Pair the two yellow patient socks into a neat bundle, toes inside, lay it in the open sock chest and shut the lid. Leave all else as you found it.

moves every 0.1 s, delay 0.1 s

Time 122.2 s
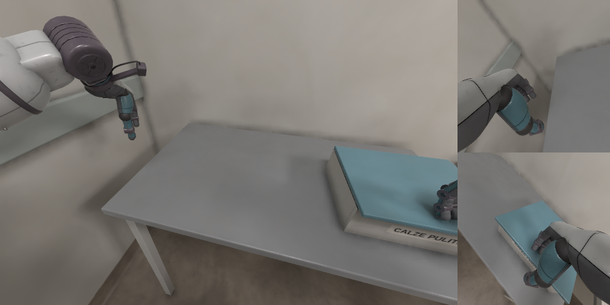C533 R618570302501599487491513599060t521518653i530598654m506598654e666580205 L424559378499600500535500406061t521483654i530402655m506402654e354530272 E490535

R499454496e514466519
R498453493e513467515
R497459490e510470511
R498469490e507475506
R499478492e505482501
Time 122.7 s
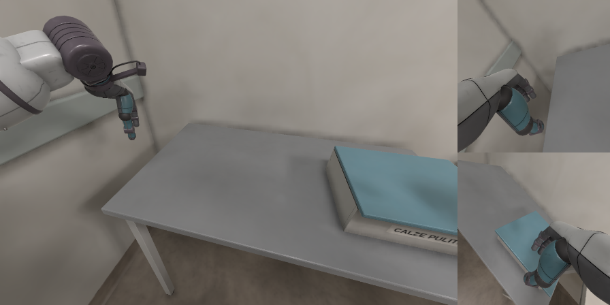C533 R617548299501599488491512599060t521518653i530598654m506598654e672564211 L424559378500600500535500406061t521483654i530402655m506402654e355530272 E490535

R499489496e503489499
hold
hold
hold
hold
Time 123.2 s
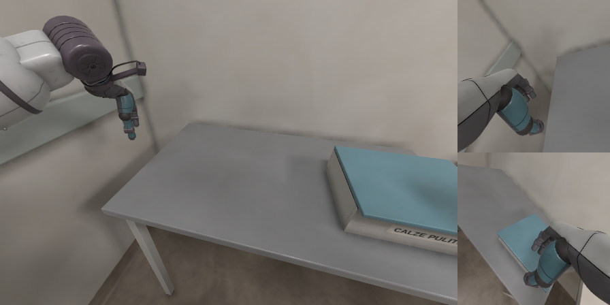C533 R616543297501599487491513599060t521518653i530598654m506598654e672561211 L424559378500600500535500406061t521483654i530402655m506402654e354530272 E490535

hold
hold
hold
hold
hold
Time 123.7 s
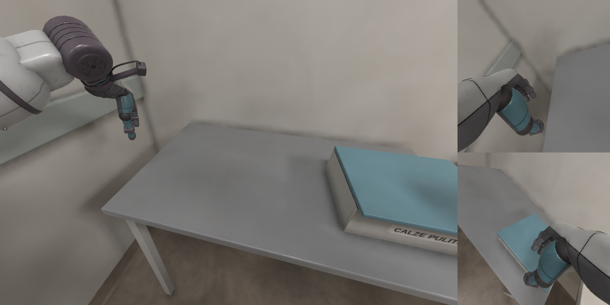C533 R616544297501599487491513599060t521518653i530598654m506598654e672561211 L424559378500600500535500406061t521483654i530402655m506402654e355530272 E490535

hold
hold
hold
hold
hold
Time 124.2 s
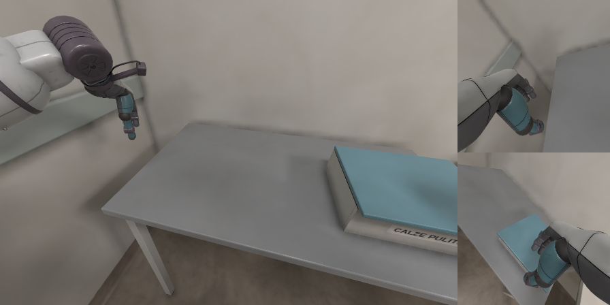C533 R616544297501599487491513599060t521518653i530598654m506598654e672561211 L424559378500600500535500406061t521483654i530402655m506402654e355530272 E490535

done
